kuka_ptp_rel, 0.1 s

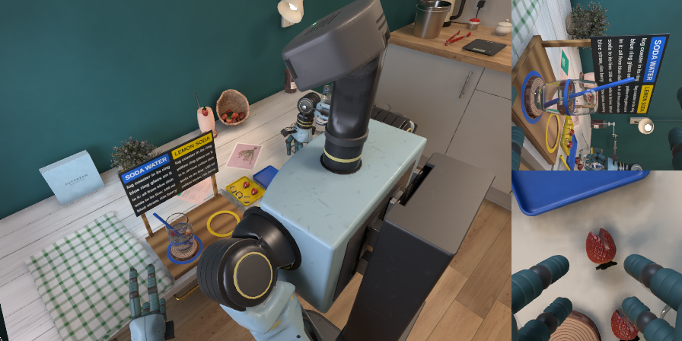R joints 2 60 -3 101 -112 89 -146, 421 -405 71, 7 16 -98, 92 -39 0, 39, tips 19 -27 131, 19 27 131, -19 28 131, -19 -28 131. L joints -42 -10 46 128 109 -72 90, 312 308 166, 86 -51 -7, 3 -8 100, 112, tips 19 66 131, 19 -66 131, -19 -66 131, -19 66 131. Torso joints 709. Base. Camera -126 384 823, 53 -54 -65, -73 -68 -4

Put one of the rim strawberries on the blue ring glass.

R: PTP_REL {A1 0.46, A2 -0.70, A3 -1.10, A4 -1.20, A5 -0.78, A6 -0.87, A7 -0.65}
R: GRIP(38.9)
